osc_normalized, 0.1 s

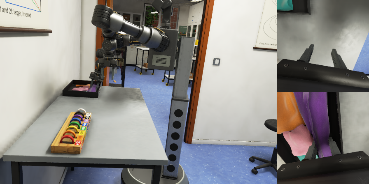R 568 -3 25, 25 7 -97, -94 -23 -26, 36. L 381 258 182, 0 0 -100, -100 -5 0, 56. Base. Camera -24 1655 464, 13 -96 -25, -98 -16 9

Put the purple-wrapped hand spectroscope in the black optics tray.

[0.003, 0.000, 0.001, 0.000, 0.000, 0.000, 0.23, 0.000, 0.000, 0.000, 0.000, 0.000, 0.000, -0.02, 0.000, 0.000, 0.000]
